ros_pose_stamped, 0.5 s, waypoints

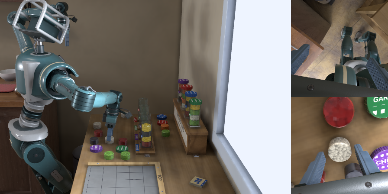R 251 -342 35, -9 8 -99, -56 -83 -1, 56. L 240 257 414, 0 0 -100, 0 -100 0, 110. Base. Camera -446 -1796 761, 50 81 -31, 85 -52 2
right_pose: {position: {x: 0.2512, y: -0.3423, z: 0.0354}, orientation: {x: -0.955, y: 0.289, z: 0.057, w: 0.025}}
right_gripper: {position: 0.0563}
left_pose: {position: {x: 0.2405, y: 0.2575, z: 0.4139}, orientation: {x: -1.000, y: 0.000, z: 0.000, w: 0.000}}
left_gripper: {position: 0.1100}
base: {forward: 0.0000, left: 0.0000, turn_left: 0.000}

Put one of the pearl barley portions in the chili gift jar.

right_pose: {position: {x: 0.2512, y: -0.3423, z: 0.0284}, orientation: {x: -0.955, y: 0.289, z: 0.057, w: 0.024}}
right_gripper: {position: 0.0403}
left_pose: {position: {x: 0.2405, y: 0.2576, z: 0.4139}, orientation: {x: -1.000, y: 0.000, z: 0.000, w: 0.000}}
